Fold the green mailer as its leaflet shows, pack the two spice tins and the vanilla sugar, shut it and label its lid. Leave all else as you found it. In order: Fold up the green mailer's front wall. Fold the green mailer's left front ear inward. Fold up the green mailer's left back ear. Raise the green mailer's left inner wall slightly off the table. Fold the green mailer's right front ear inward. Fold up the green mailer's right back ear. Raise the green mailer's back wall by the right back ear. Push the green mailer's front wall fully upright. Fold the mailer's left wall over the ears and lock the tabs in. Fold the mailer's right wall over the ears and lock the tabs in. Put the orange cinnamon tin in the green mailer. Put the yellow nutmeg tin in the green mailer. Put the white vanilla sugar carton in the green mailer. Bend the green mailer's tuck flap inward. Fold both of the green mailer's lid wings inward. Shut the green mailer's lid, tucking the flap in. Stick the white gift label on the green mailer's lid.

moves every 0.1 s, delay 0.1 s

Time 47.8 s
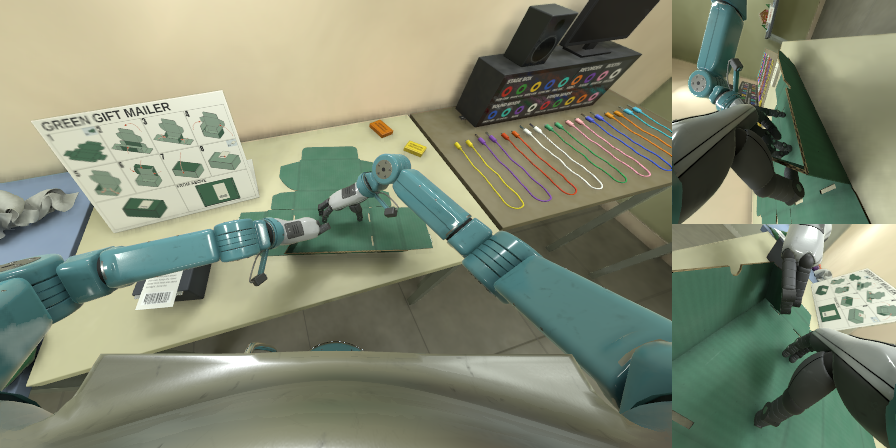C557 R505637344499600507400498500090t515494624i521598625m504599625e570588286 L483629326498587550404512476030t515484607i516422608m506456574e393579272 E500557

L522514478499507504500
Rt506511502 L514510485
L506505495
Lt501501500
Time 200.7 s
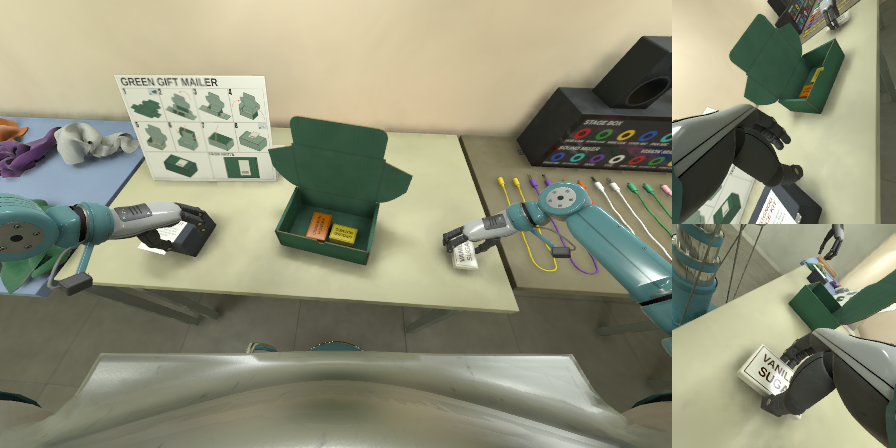C557 R585632317500600500401500511054t515511624i521580625m504580625e622577249 L422603308500599513430509429037t515479624i521427625m504427625e370562223 E500557

R500451500
R500451501
R500462500
R500481500
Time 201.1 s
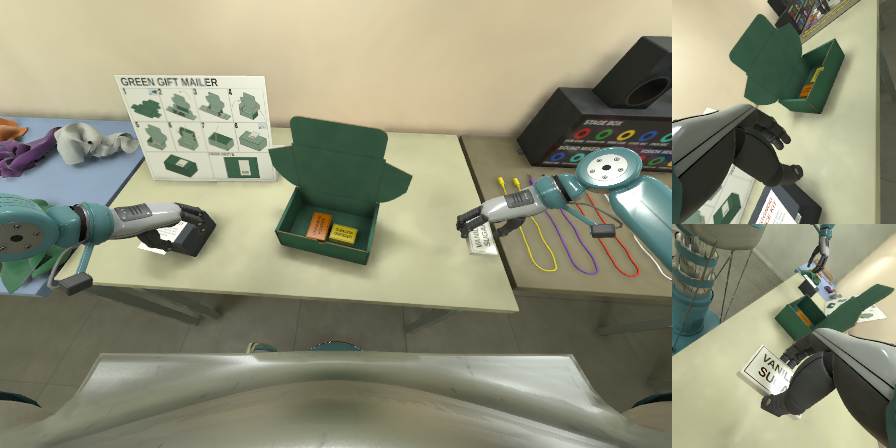C557 R585611317500600500401500511054t515511624i521580625m504580625e626569250 L422603308500599513430509429037t515479624i521427625m504427625e370562223 E500557

hold
hold
hold
B500501499
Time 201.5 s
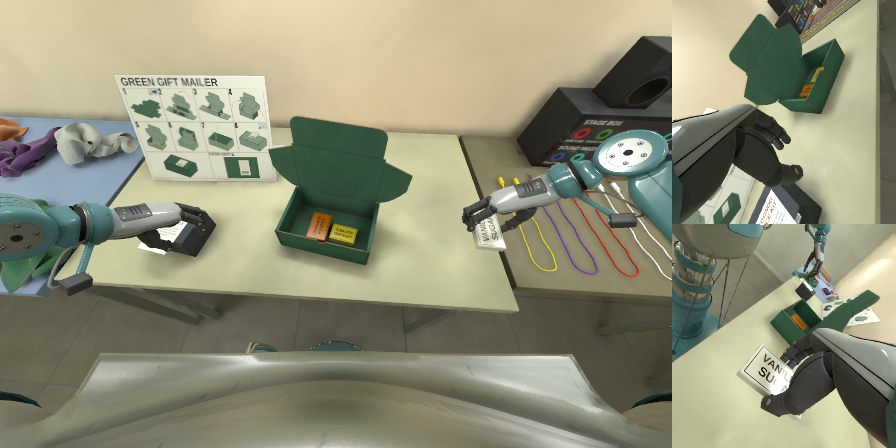C557 R585607317500600500401500511054t515511624i521580625m504580625e627567250 L422603308500599513430509429037t515479624i521427625m504427625e370562223 E500557

B496507492
B490519480
B483533467
R497498498 B477544457
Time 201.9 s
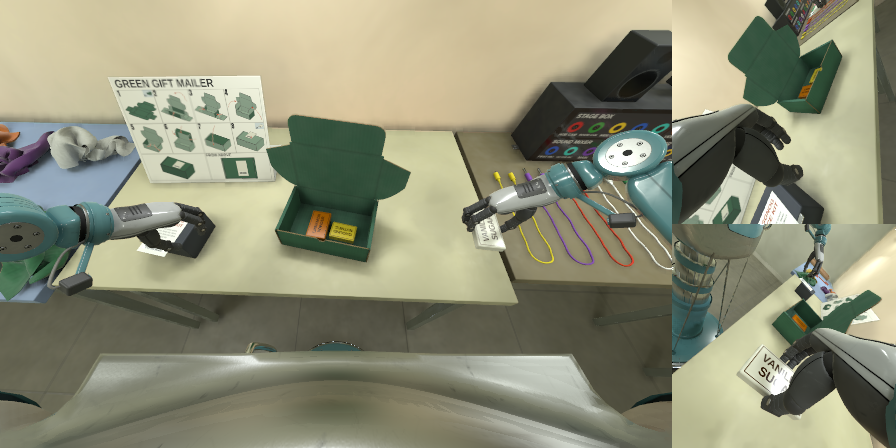C557 R585607317500600500401500511054t515511624i521580625m504580625e627567252 L421603308499599513430509429037t515479624i521427625m504427625e371562222 E500557

B474550451
B474551449
B476548451
B479541458
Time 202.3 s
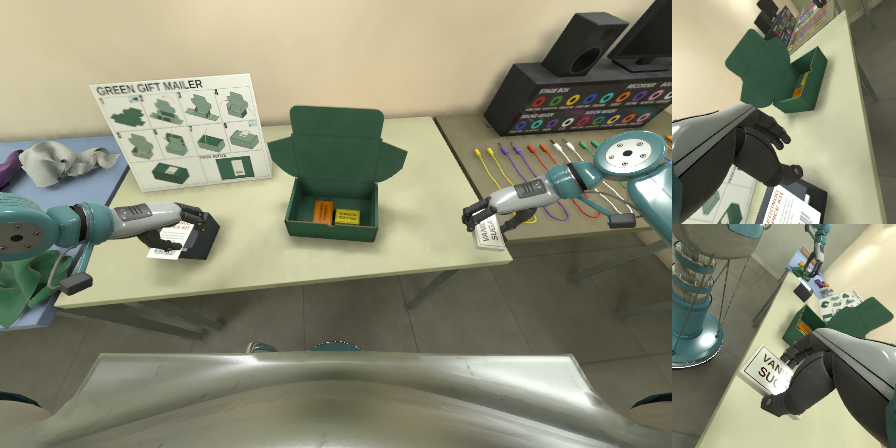C557 R585607317500600500401500511054t515511624i521580625m504580625e629567254 L422603308500599513430509429037t515479624i521427625m504427625e373562222 E500557

B484530469
B491517483
hold
hold
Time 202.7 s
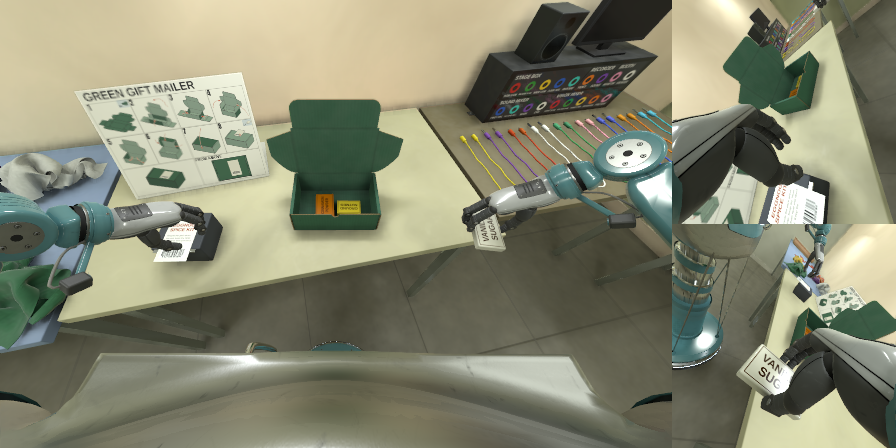C557 R586606317500600500401500511054t515511624i521580625m504580625e628567251 L422603308500599513430509429037t515479624i521427625m504427625e371562223 E500557

hold
hold
hold
hold
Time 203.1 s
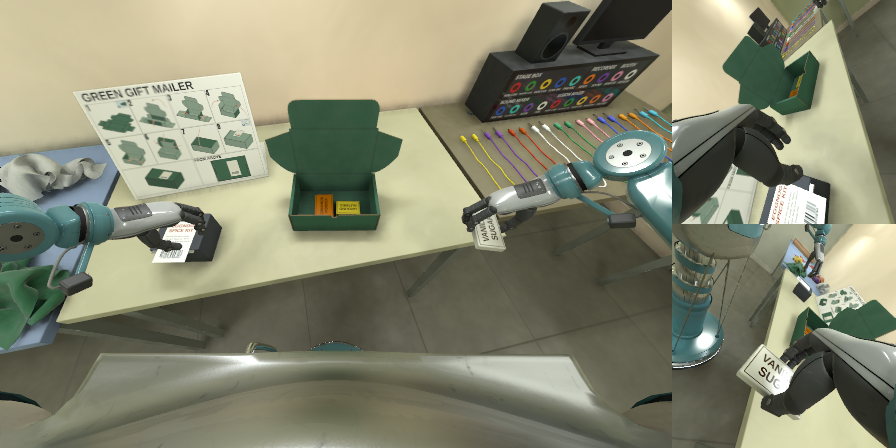C557 R585607317500600500401500511054t515511624i521580625m504580625e627567250 L422603308500599513430509429037t515479624i521427625m504427625e370562223 E500557

hold
R482500504500508500500
R463500507500516500500
R454499509500519500500
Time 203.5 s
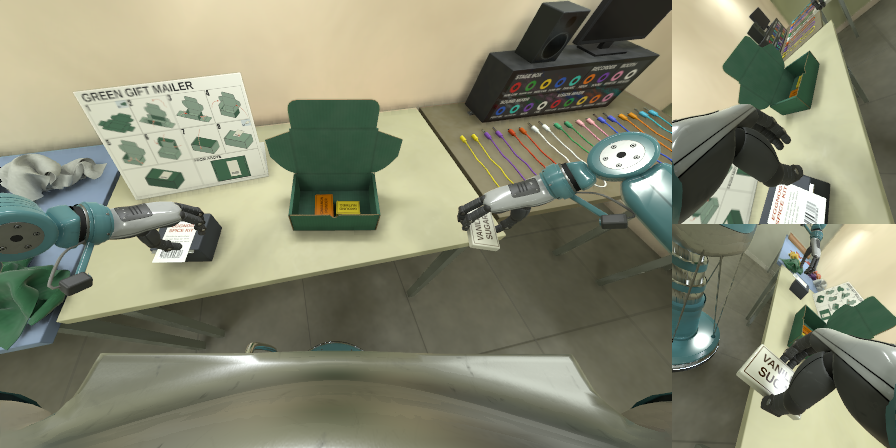C557 R581607318500600500402500519054t515511624i521580625m504580625e627568250 L422603308500599513430509429037t515479624i521427625m504427625e370562223 E500557

R454499510500519500500
R454499510501519500500
R454500509501520501500
R455500509500520501500
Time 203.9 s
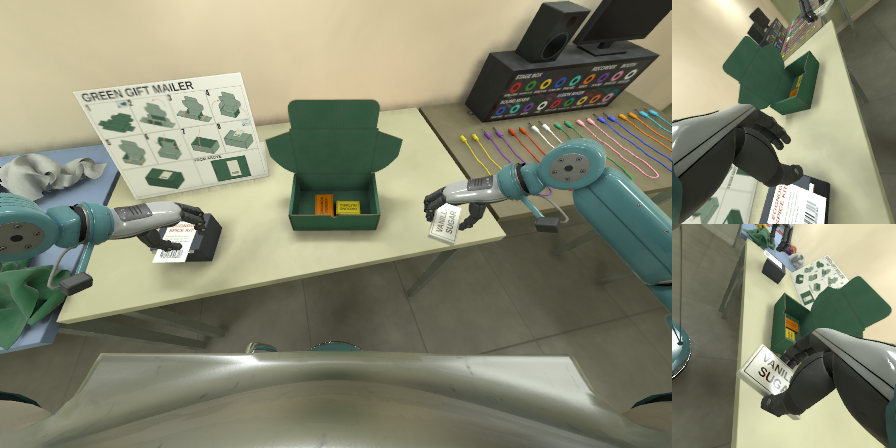C557 R561607322501600500410501545054t515511624i521580625m504580625e622574255 L422603308499599513430509429037t515479624i521427625m504427625e370562223 E500557

R455500509500520501500
R454499510500519500500
R454499509500519500500
R455499510500520500500
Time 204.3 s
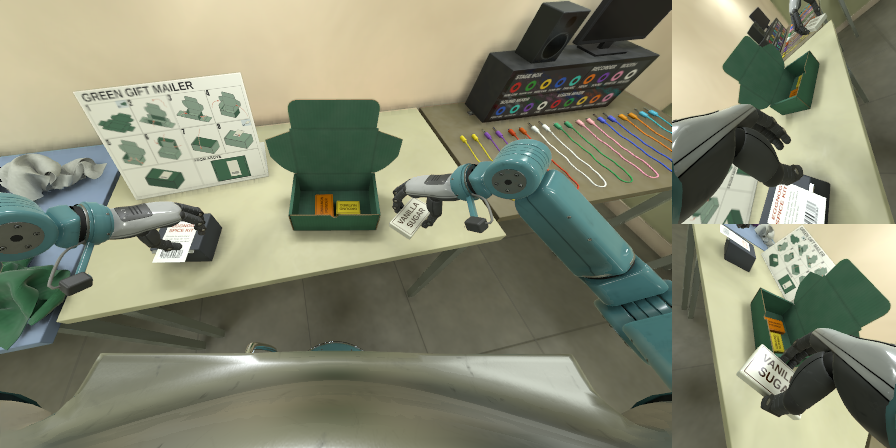C557 R542607326501600499426501568054t515511624i521580625m504580625e611582263 L422603308499599513430509429037t515479624i521427625m504427625e370562223 E500557

R455500509501520500500e455521521
R456500510501519500500
R457500510500519500500
R460500511500519500500
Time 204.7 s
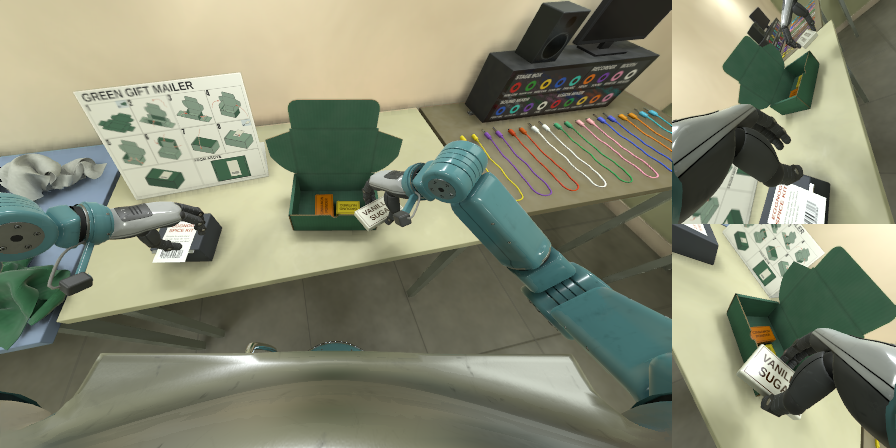C557 R524607330500600500448501585054t515511624i521580625m504580625e593590273 L422603308499599513430509429037t515479624i521427625m504427625e370562223 E500557

R464499514501519500500
R467499523501519500500
R469500533501519500500e463487525
R473500539500519500500e466481526
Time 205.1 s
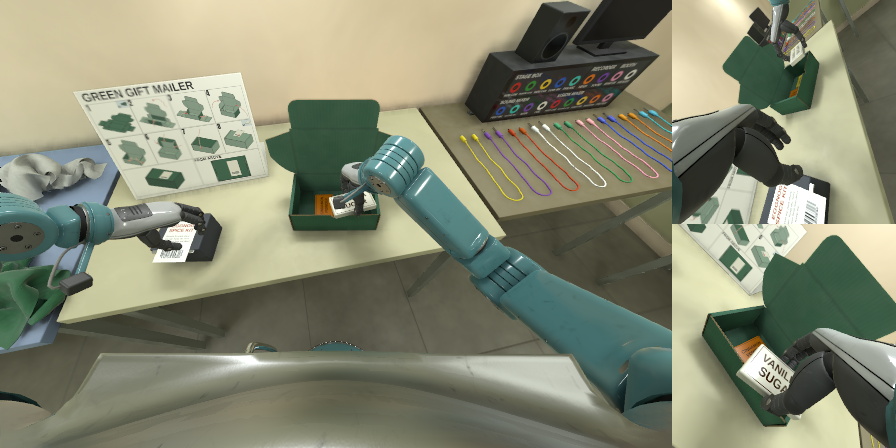C557 R509607337500600499474501596054t515511624i521580625m504580625e574592280 L422603308499599513430509429037t515479624i521427625m504427625e370562223 E500557

R479502539501518500500e466483520
R484514531501514501500e472492508
R489526521501510501500e482499501
R496521511e492502498
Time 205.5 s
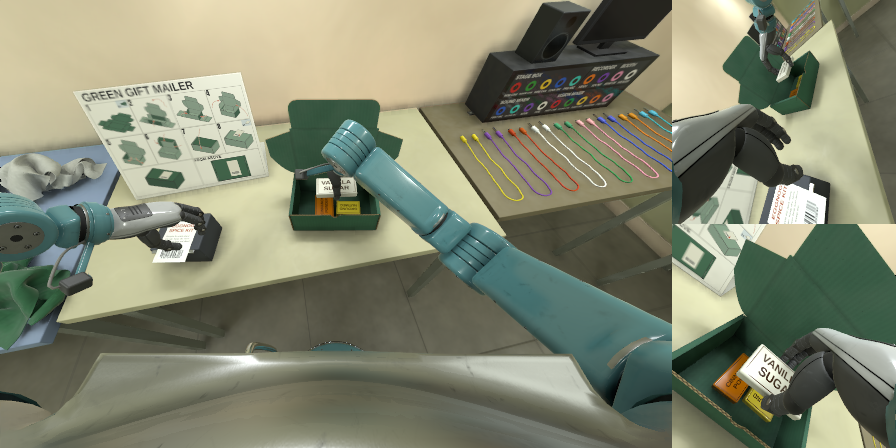C557 R500611351500600500497500600054t515511624i521580625m504580625e560586288 L422603308500599513430509429037t515479624i521427625m504427625e370562223 E500557

R500509504
hold
R500500500500500500500
R500500500
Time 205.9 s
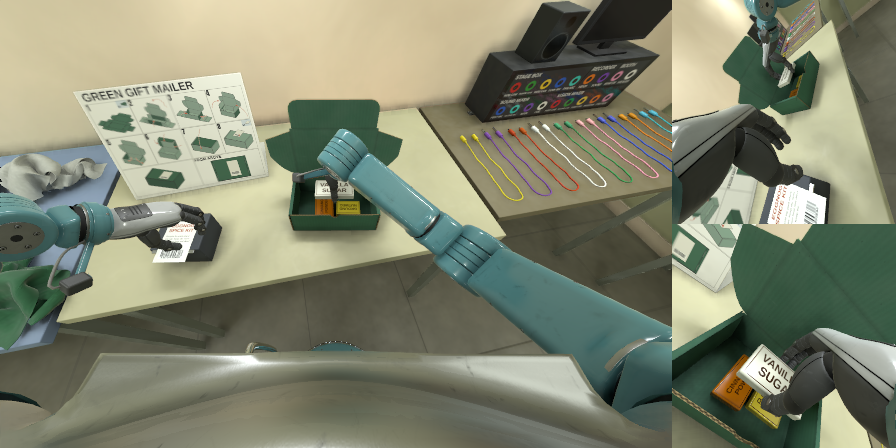C557 R499614353500600500499500600054t515511624i521580625m504580625e558586288 L422603308500599513430509429037t515479624i521427625m504427625e370562223 E500557

hold
R501510500
R501527500
R500537500
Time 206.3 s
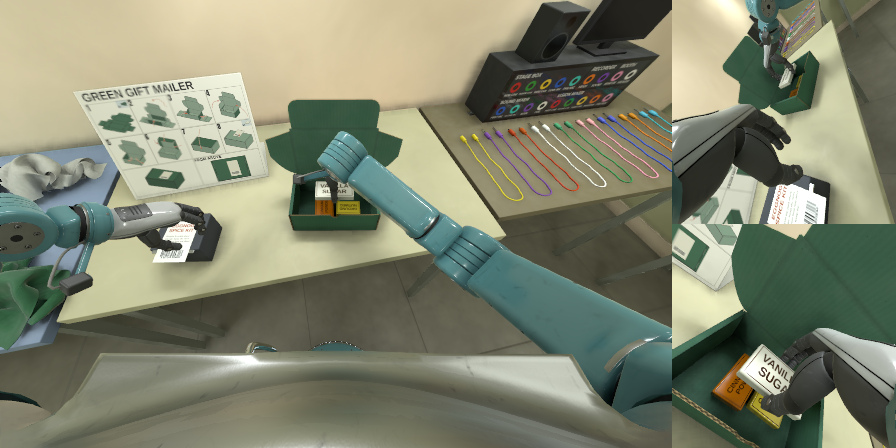C557 R500617353500600500499500600054t515511624i521580625m504580625e558587287 L422603308500599513430509429037t515479624i521427625m504427625e370562223 E500557

R500533500
R500524499
R500518500
R500513500t500504500i500497500m500499500
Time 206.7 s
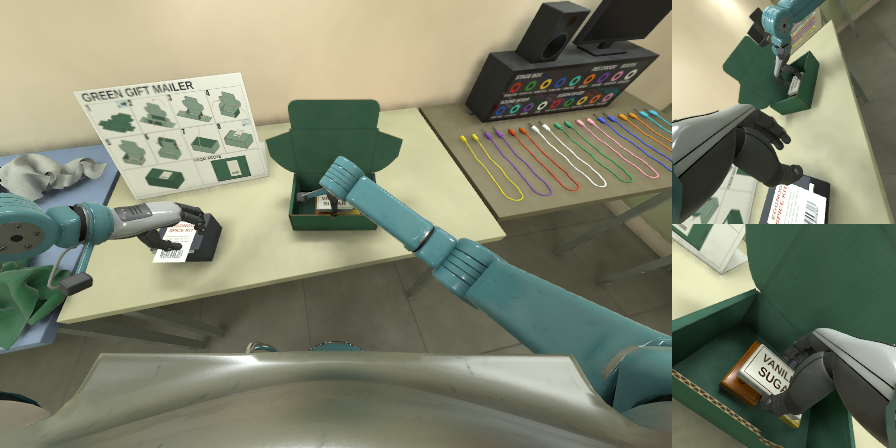C557 R500630353500600500499500600054t515511624i521580625m504580625e557590284 L422603308500599513430509429037t515479624i521427625m504427625e370562223 E500557

Rt501500500i500499500m500499500
Rt500499500i500501500m500501500
Rt500499500i500502500m500502500
Rt500498500i500503500m500503500
Rt500497500i500503500m500503500
Rt500494500i500507500m500507500
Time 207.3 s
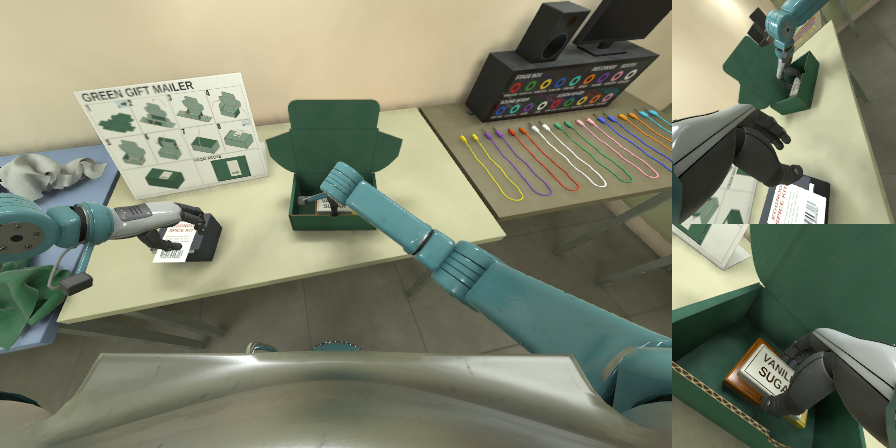C557 R500632353500600500499500600058t516509624i521582625m504582625e557591283 L422603308500599513430509429037t515479624i521427625m504427625e370562223 E500557

Rt500496500
hold
hold
hold
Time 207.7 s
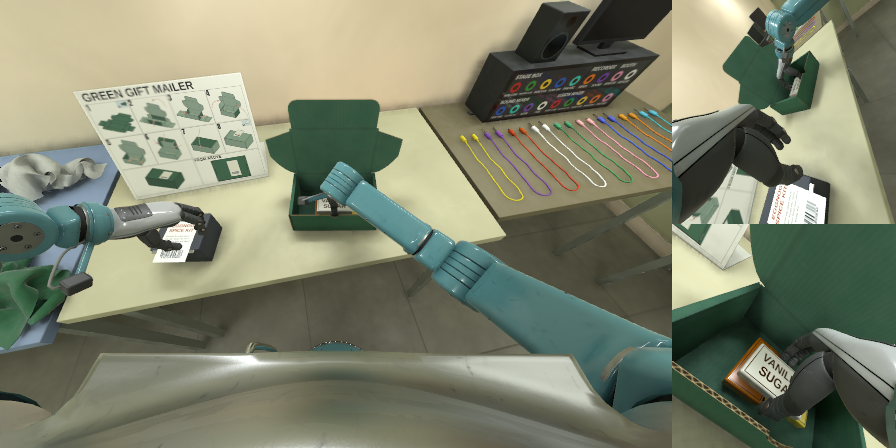C557 R500632353500600500499500600069t515504625i521589626m504589625e557591283 L422603308500599513430509429037t515479624i521427625m504427625e370562223 E500557

hold
R500478500
R500455500e503488513
R500443501
R501445500t500502500i500498500m500498500
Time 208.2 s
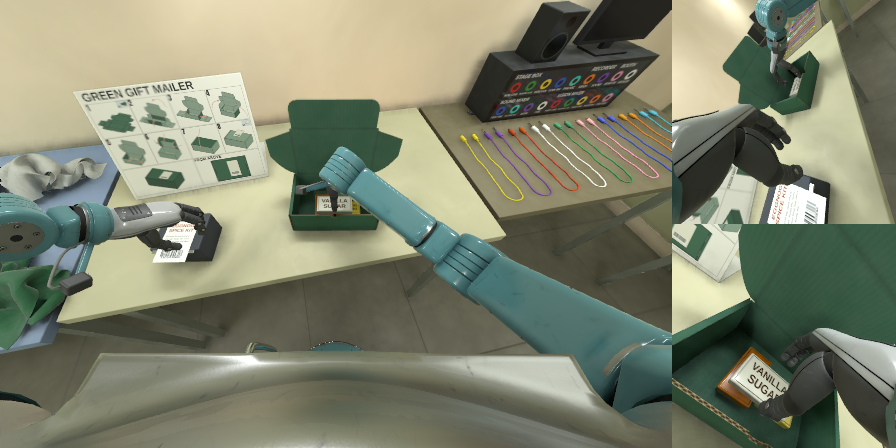C557 R500620353500600500499500600070t515504625i521589626m504589625e558589285 L422603308500599513430509429037t515479624i521427625m504427625e370562223 E500557

R501452500501499500500t500504500
R501460500503499501500t500502500m500498500 L501500501500499499500t500499500
R502468500504500501500t500501500 L509501508499496494500i500501500m500501500
R503471500505500502500t500505500i500496500m500498500 L518502515499493488500i500500501
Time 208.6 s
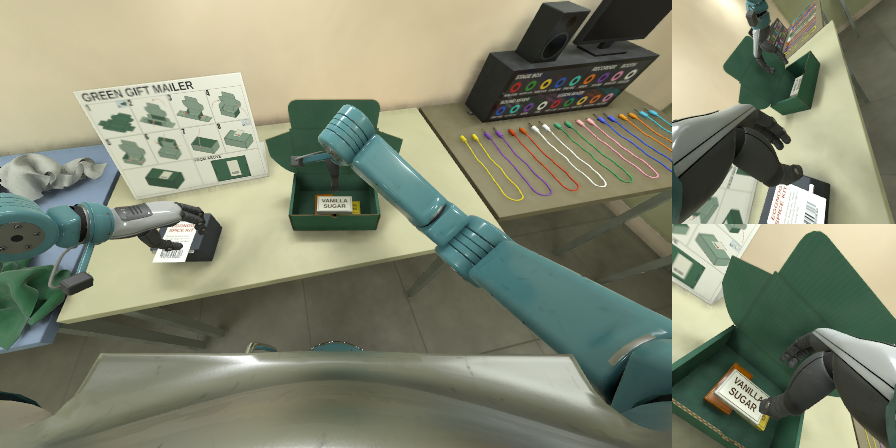C557 R500601353499600503498497600065t516507624i521587625m504587625e558583290 L422603308501599513431510428037t515479624i521427625m504427625e370562223 E500557

R503472501505500502500t500504500i500495500m500495500e510489508 L522503519498492484500t500496499i500503499m500502499
R503471501505500502500t500504500m500495500e514484512 L523503520498492483500t500499500i500501500m500501500
R503470500505500502500t499504500i500495500m500495500e514481513 L523503519498491484500i500501500
R503471500505500502500t499504500i500495500m500495500e514481512 L523503519499491484500i500499500m500499500
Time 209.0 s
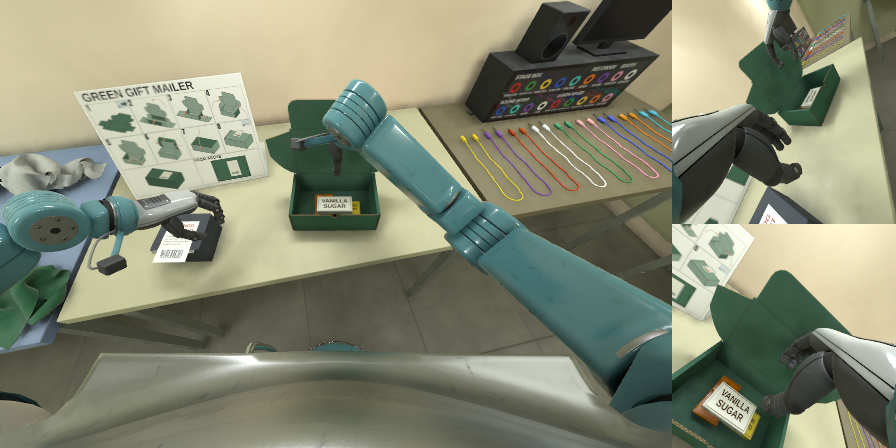C557 R501589354496599511499489599056t516511625i521582625m504582625e561579294 L432604316521597511443522421033t515477624i521429625m504429625e371564229 E500557

R503471500506500502500t500504500i500495500m500495500e515477513 L523503519499491484500t500496500i500503500m500501500
R503471500505500502500t500504500i500495500m500495500e516474513 L523504519498491484500t501500500i500501500m499500500
R503470500505499502500t500504500i500495500m500495500e516471513 L523504519498491484500t500496500i500503500m500502500
R503470501505499501500t500504500i500495500m500495500e515471511 L523504519499491484500t500501500i500501500
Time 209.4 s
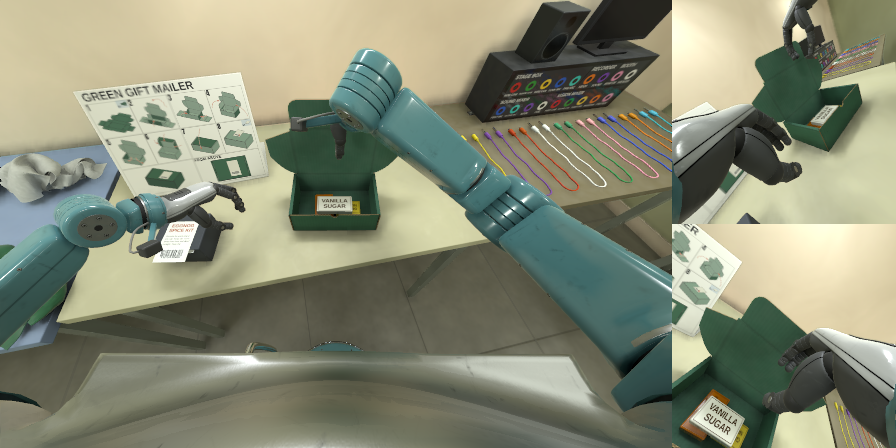C557 R502577354493598518499481598045t515516625i521576626m504576625e567570299 L443606324541590513460531414031t516476624i521430625m504429625e377577234 E500557

R503472501505500501500t500504500i500496500m500496500e510478508 L523504518499491484500i501500500
R503474501505500502500t500504500i500495500m500495500e505485505 L523504518498491484500t499500500i500499500
R502478502505500502500t500505500i500496500m500496500 L523504518498491484500m500501500
R501482506505499502500t500505500i500496500m500496500 L523504518499491484500t500499500m500499500
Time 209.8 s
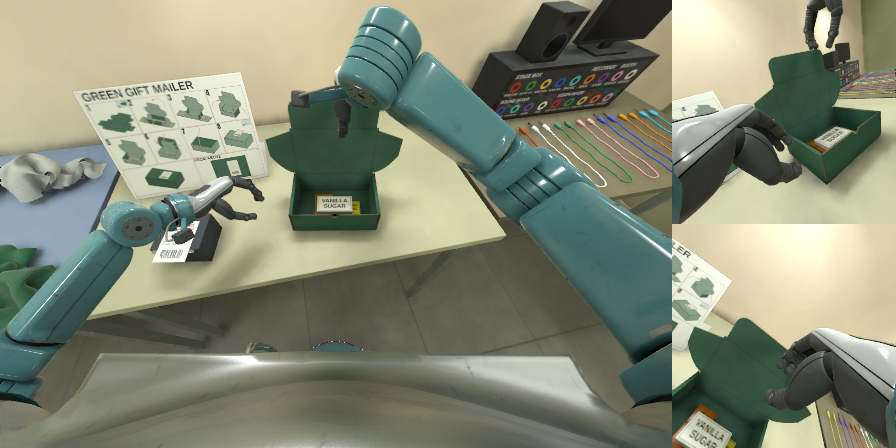C557 R504565355491596526499474597035t515520625i521570626m504570625e571560303 L453607332559579517479535409030t515475624i521431625m504430625e388589237 E500557

R497484519t500505500i500498500 L523504518499491484500t501496500i500503500m500501500
R494486533502500501500t500503499i500497499 L523505518498491484500t500499500i500502500m500502500
R490493541t500507499i500495499m500497500 L524505519498491484500t500497500i500502500m500502500
R490501541t500501500i500499500m500499500 L522504518499492485500t500501500i500499500
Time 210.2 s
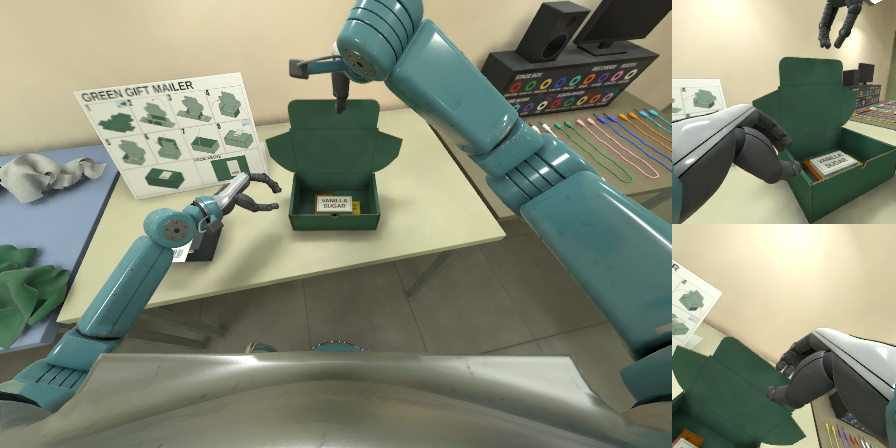C557 R502559364489595530499470595026t515526624i521566625m504567625e569556304 L463608340573564524500535406026t515473624i521433625m504432625e401599239 E500557

R494503526t500504500i500498500m500499500 L514503510499495491500i500499500
R498502510t500498500i500503500m500501500 L505501503t500502500
R499500501i500502500 L500500500500499500500
hold
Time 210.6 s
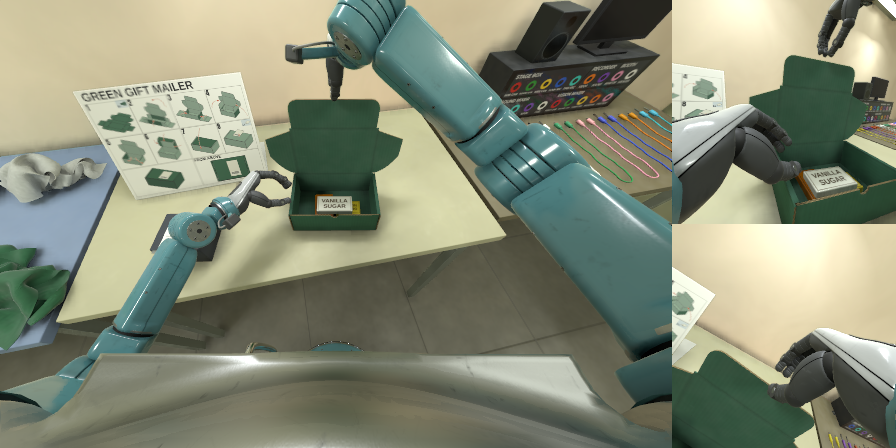C557 R500560373489595530499470595023t515528624i521565625m504566625e564553305 L468609344578556528509534406027t515474624i521432625m504432625e410604241 E500557

hold
R500509500i500501500 L500512500
R500516500t500506499i500498499m500498499 L500523500
R500519500t500501500i500499500m500498500 L499524500
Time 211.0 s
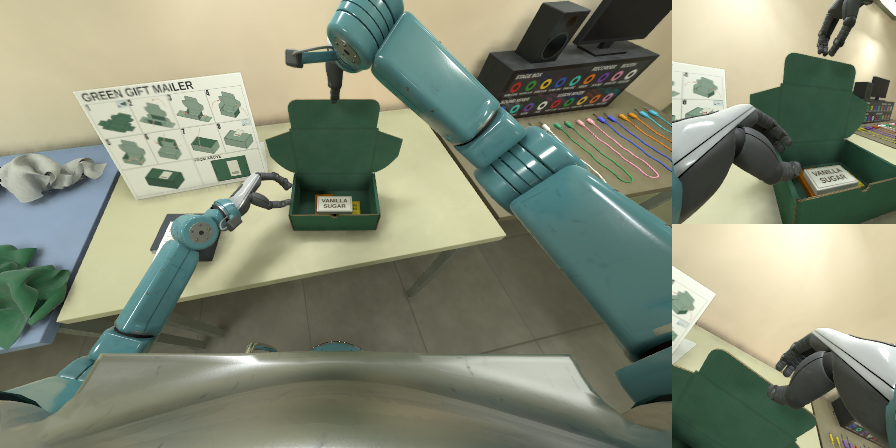C557 R499562373489595530499470595025t515527624i521567625m504567625e564554305 L469612344578556528509534406028t515474624i521432625m504432625e410604240 E500557

R500515500t500503501i500497501m500496501 L499516500
R500513500t500502501i500498501m500496501e503504498 L499508500
R500511500t500503500i500496500m500495500 Le503501499
R500511500t500505500i500494500m500496500 Lt497502500
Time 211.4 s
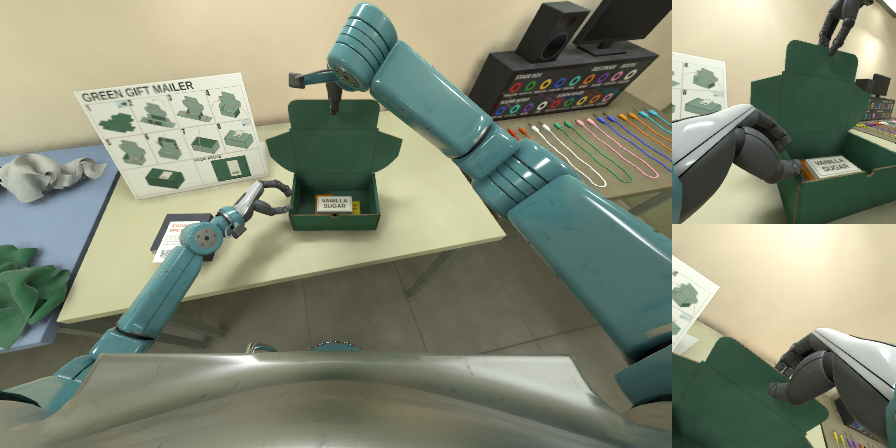C557 R499568373489595530499469595018t515530625i521564626m504562626e565558304 L468617344578555528510534407026t518473624i521432625m504432625e409604240 E500557

R500510500t500505499i500496499m500498499 Lt496502500
R500506500t501513496i499492497m500495498
Rt499500500i500499500m500499500 Lt495503501
Rt500504499i500497500m500498500 Lt494503501
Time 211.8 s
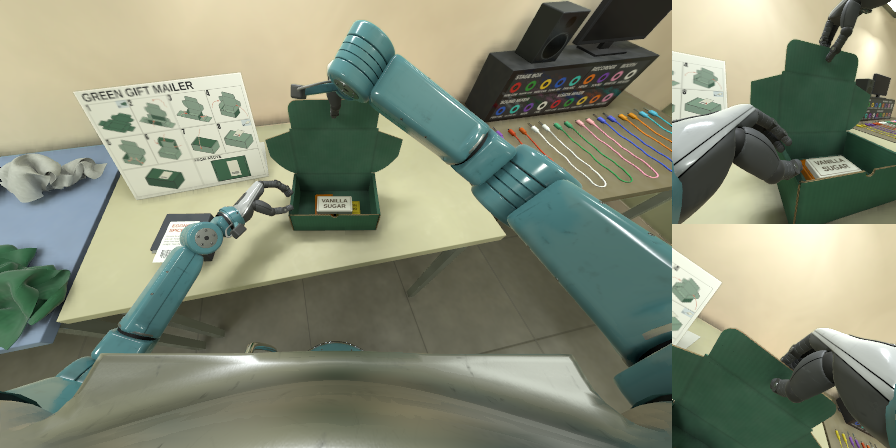C557 R499571373489595530499470595003t516539622i521556624m504557624e566560303 L468617344578555528510534406026t518473624i521432625m504432625e409604240 E500557

R500500501t501510497i500492498m500496499
Rt503522490i499485493m500492496 Lt493504500
Rt503522489i499484493m500492496 Lt493504500
Rt502522490i499484493m500492497 Lt492504500
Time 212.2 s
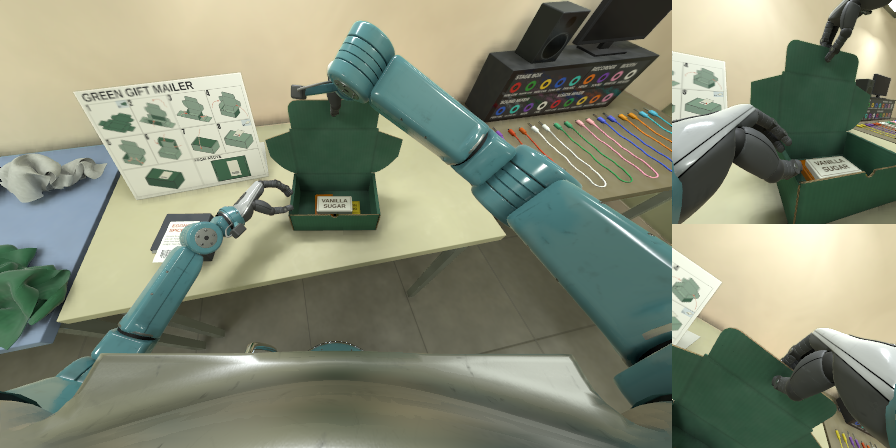C557 R499571373489595530499470595000t516542622i521554624m504555624e566560303 L468617344578555528510534406026t517473624i521432625m504432625e409604240 E500557

Rt502520491 Lt492504500
Rt502521491
R500500499501500500500t502522490i499484493m501492496 Lt492505500
R500501494507500500500 Lt491505500
R500502489514500500500
R500504486518500500500
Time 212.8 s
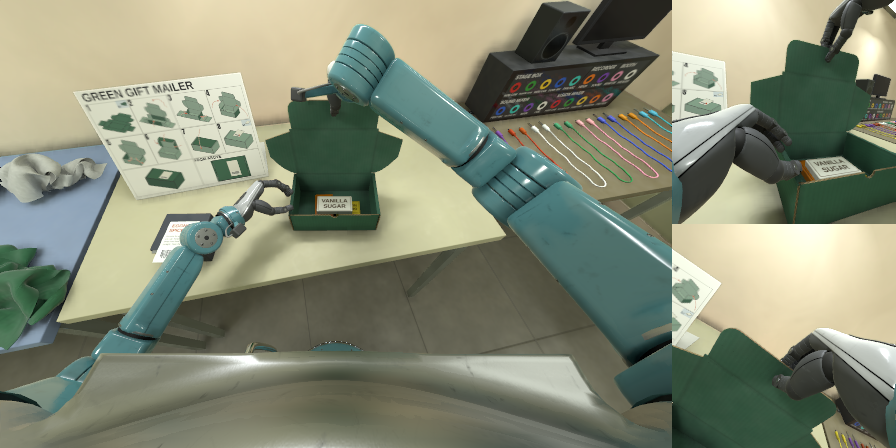C557 R499571372489594534499466594000t516542622i521554624m504554625e567561303 L468617344579555528510534406027t517473624i521432625m504432625e410604240 E500557

R500507486519500500500 Lt491505500
R500509486519500500500 Lt491505500
R500512487519500500500e512519488
R500515489519501500500t502520490i498482491e510518488 Lt491506500
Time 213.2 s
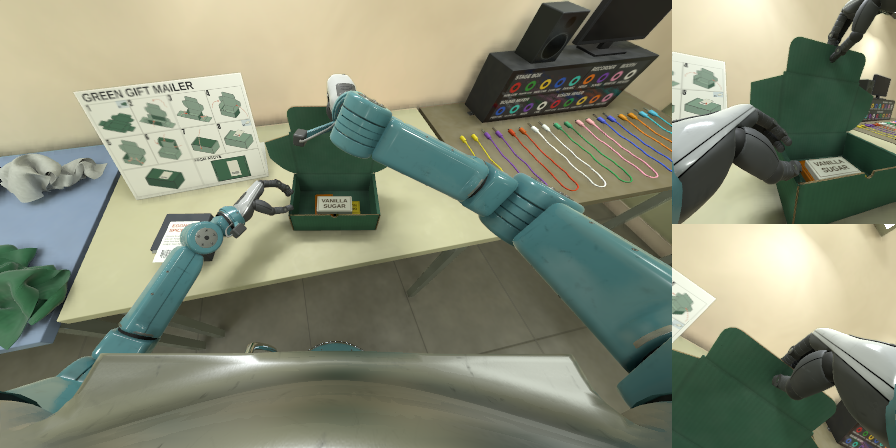C557 R499572368489581558499442581000t516543622i521555625m504555625e572569299 L468617344579555528510534407027t516473624i521432625m504432625e410604240 E500557

R500518491518501499500 Lt491506500
R499522492518500499500 Lt491506500
R498524494518499499500
R498527496518499499500t500520490i491485493 Lt491507500
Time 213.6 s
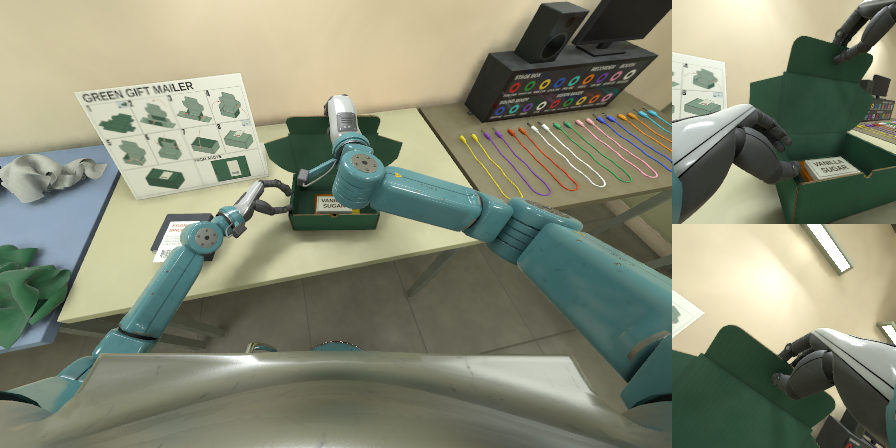C557 R500574364489561578501421562000t518544621i529555625m504555625e576576294 L468617344579555528510534407026t515473624i521432625m504432625e409604240 E500557

R498528499518500499500
R499526501518500499500e495513491
R500525502518500499500t502519491i496483492e493509494 Lt491507500
R500524503517501499500
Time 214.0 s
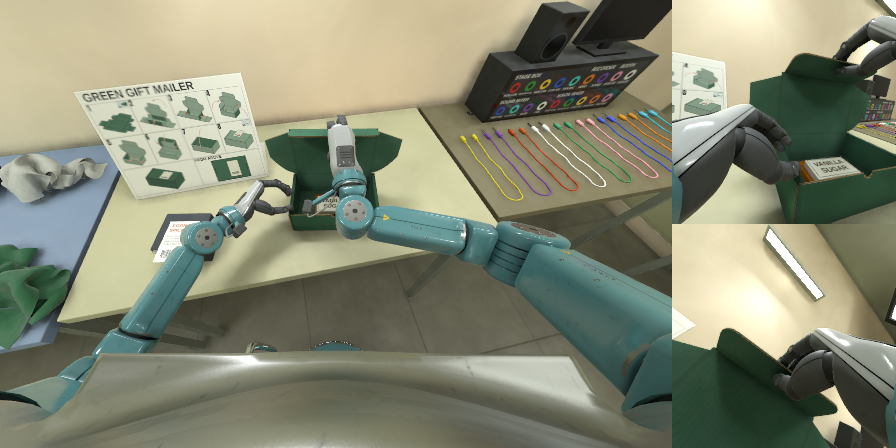C557 R499581362488537592501407538000t516544621i523556625m504557625e576583289 L469617344579555528510534407027t515473624i521432625m504432625e410604240 E500557

R500522504516501499500 Lt491507500
R500516504510500499500t503521490
R501509503502500499500t502517493i500487495m500492497 Lt491508500
R501499500492500500500t501506498i501496499m500497499
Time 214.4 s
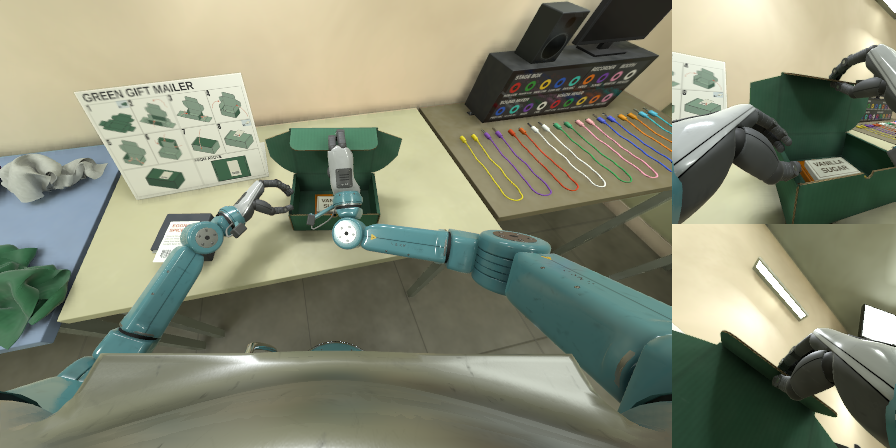C557 R499586362488515598500401515000t515542622i520555624m504557625e571586287 L468617344579555528510534407027t515474624i521432625m504432625e410604240 E500557

R501492497485501500500t501500500i500501500m501500500
R501488497481501500500t500499500i500501500m500501500
R501486499481500500500t500501499i499499499m500499499
R500485501481500500500t500500499i500499499m500500499e507490507
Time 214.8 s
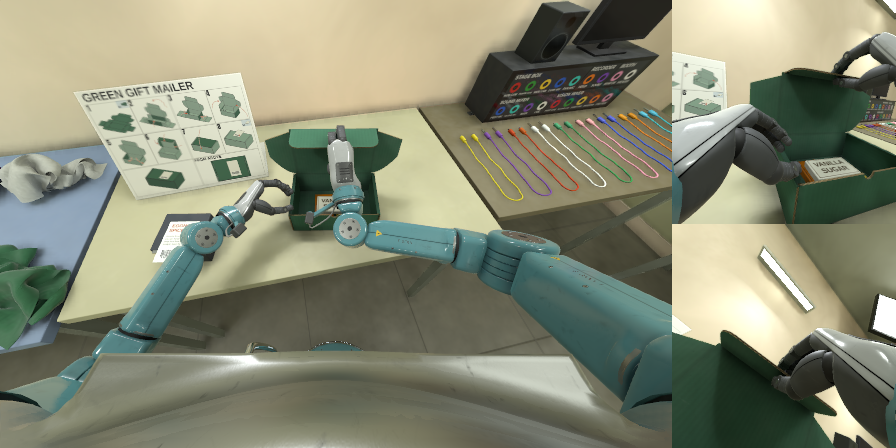C557 R499584361489530595500405530002t515541623i520558625m504558626e575586287 L468617344579555529510534407027t515474624i521432625m504432625e410604240 E500557

R500485500482500499500t500498500i500502500m500502500e503488509
R500483493484500499500t500491501i500507500m500507500e502490508 Lt490507500
R500480485487500500500t500492501i500506500m500505500e501493506
R500479479489500500500t500490501i501508500m500506500e498494505
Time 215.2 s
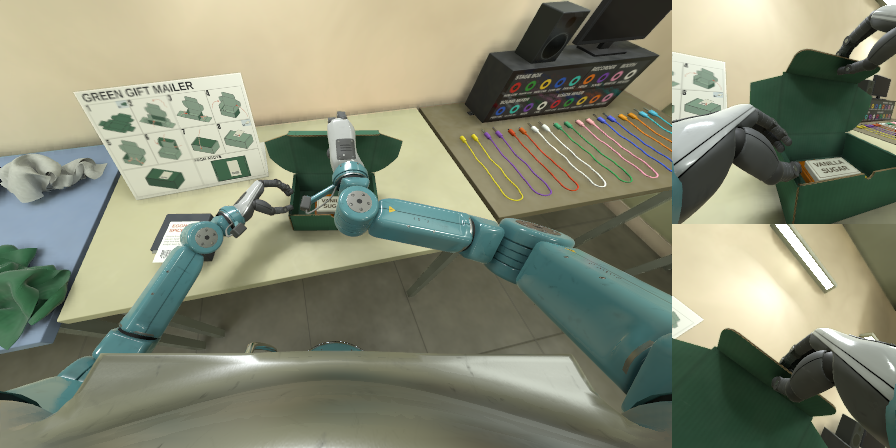C557 R499578359489553584499415553008t515538623i520560625m504561625e577582290 L468616344579555528510534407028t515474624i521432625m504432625e410604240 E500557

R499480478490500500500t500493501i501505501e496494505
R499487485493500500500t500495501i501502501
hold
hold
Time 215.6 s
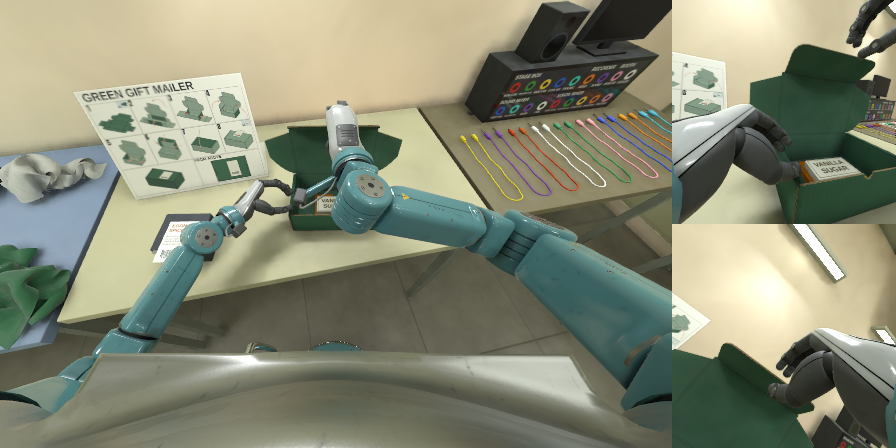C557 R499571351488564576499424565024t515528624i521568625m504567625e576579292 L468617344579555529510534407028t515474624i521432625m504432625e410604240 E500557

Rt500499500
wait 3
R499500502
hold
hold
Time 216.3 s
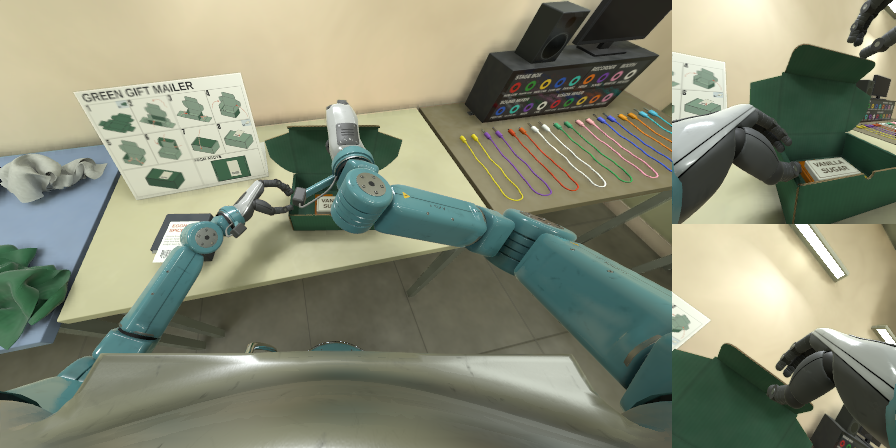C557 R499571351489564576499424565025t515527624i521567626m504567625e576579292 L468617344579555528510534407028t515474624i521432625m504432625e410604240 E500557

hold
R515500502493499502500 L486490504498499502500
R530499503486498503500 L472476510495497502500
R538498503482497504500 L463469519492495503500
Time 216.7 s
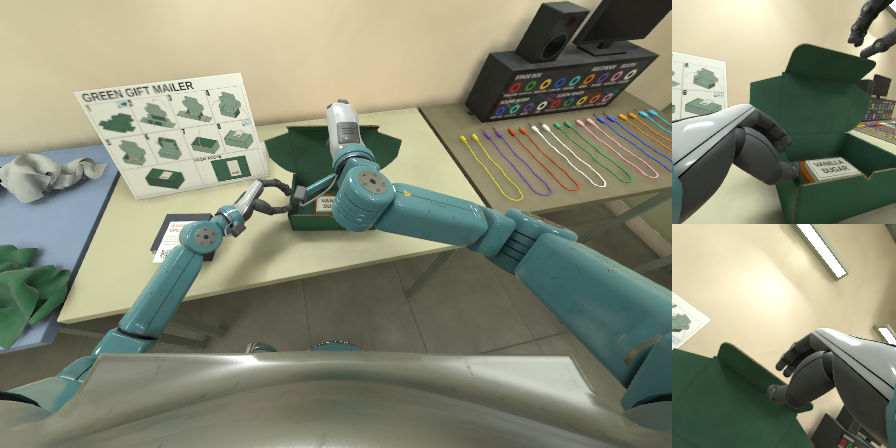C557 R501571351488567573500426567025t515527624i521567626m504567625e577579292 L467615345578556528510533406030t512477624i521432625m504432625e409604240 E500557

R538499502482497504500e535486495 L462473525490493503500t505498500
R537499503482498505500e534484495 L467477534488493502500t509491500i500503500m500501500
R537499503482498505500t500499500i500501500m500501500 L475480542486495500500t508494500i500501500
R537499503482497504500 L484483549485496498500t504495500i500502500
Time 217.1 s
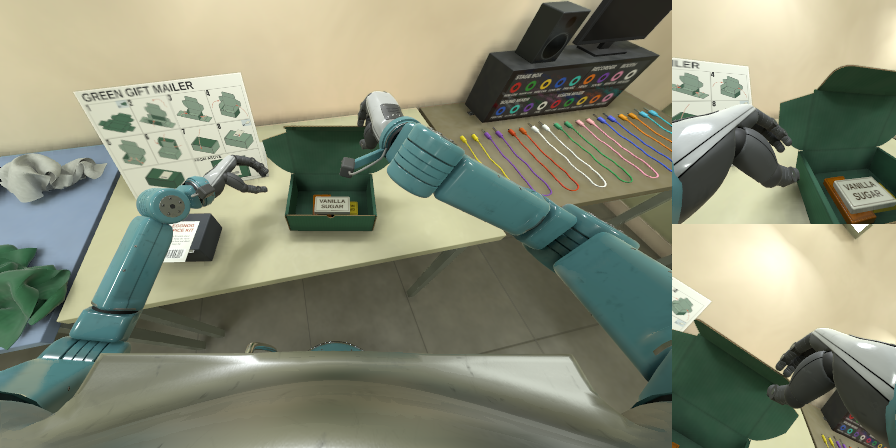C557 R517571351481582554501445584025t515527624i521567626m504567625e592574289 L452604354574562526517520404031t511478624i521432625m504432625e405599250 E500557

R537500503482497504500 L490486548486497498500i500499500
R535502504482498505500 L496491531491498499500t501499500i500499500
R532504506482498505500 L499497512i500499500
R529507508484498507500
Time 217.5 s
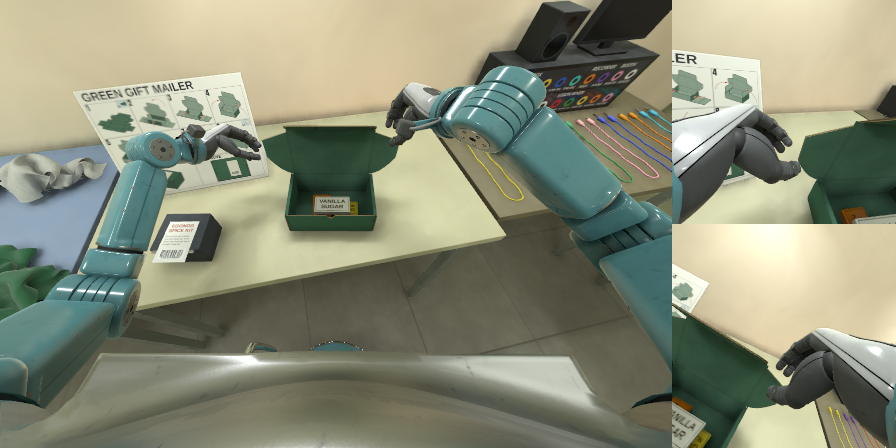C557 R532571352474592530500469595027t515526624i521568626m504568625e604568285 L447598372575564517521501402025t515473624i521433625m504433625e406591270 E500557

R526512511487499510500 Li500501500
R524520515492502513500
R521525518496504516500
R516528520497505517500
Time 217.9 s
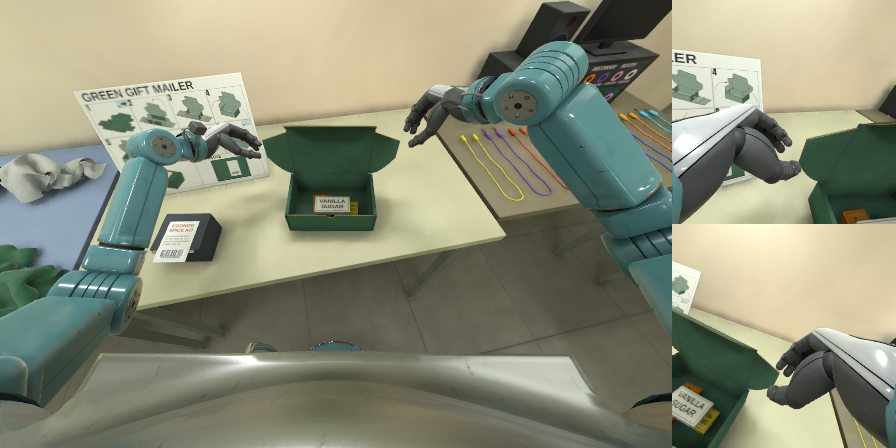C557 R542576356461591513502487599027t515526624i521568626m504568625e610567280 L447598372575564518522501402025t515473624i521433625m504433625e407591271 E500557

R513530522498506518500e501515487
R512532524498506518500
R512533524498505518500i500499500 L500500500
R512533523498505518500t500501500m500499500
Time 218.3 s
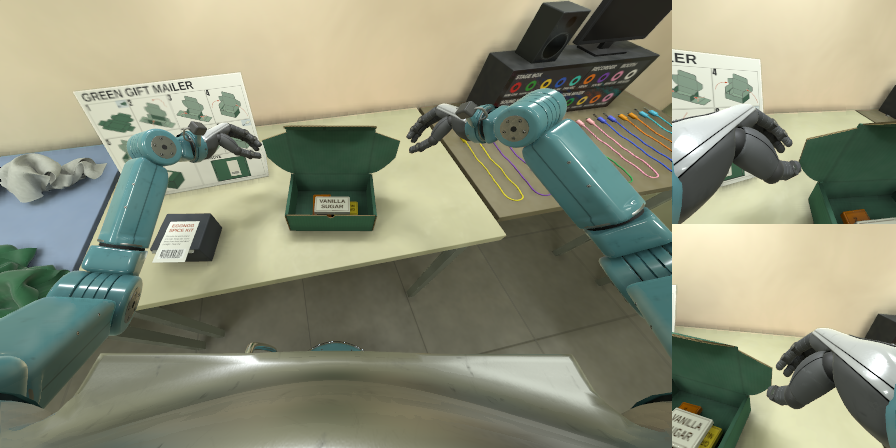C557 R548587365440579513512493599027t515526624i521568626m504568625e610573275 L447599372574564518522501402025t515473624i521434625m504433625e407591271 E500557

R511530521498505516500
R507520514499504510500
hold
hold
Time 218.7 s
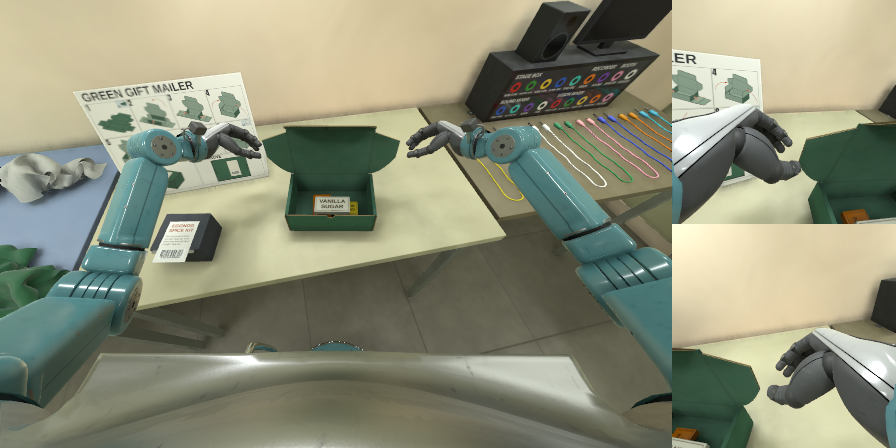C557 R551599373425564515519500598025t515527624i521567626m504567625e606579274 L447598372574564518522501402025t515473624i521434625m504433625e407591271 E500557

hold
hold
hold
R500500499
hold
